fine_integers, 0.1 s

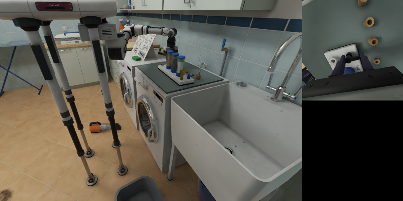R 691 64 928, 0 3 -100, 100 -8 -1, 43. Base. Camera 78 -1023 1307, 31 78 -53, 93 -38 -1
69129,6429,92837,-22952,-21076,-304,4274,0,0,0

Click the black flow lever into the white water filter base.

69130,6430,92366,-22953,-21083,-294,3330,-8,0,0
